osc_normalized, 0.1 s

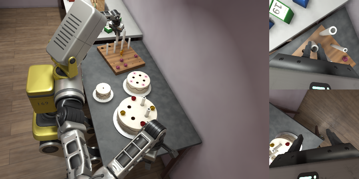R 360 -404 269, 12 -8 -99, -57 -82 0, 80. L 429 692 139, 21 27 -94, 78 -63 0, 20. Base. Camera 105 -681 1062, 26 62 -74, 96 -23 14

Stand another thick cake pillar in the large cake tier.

[0.000, 0.000, 0.000, 0.000, 0.000, 0.000, -0.45, 0.000, 0.000, 0.074, 0.000, 0.000, 0.000, 0.78, 0.000, 0.000, 0.000]
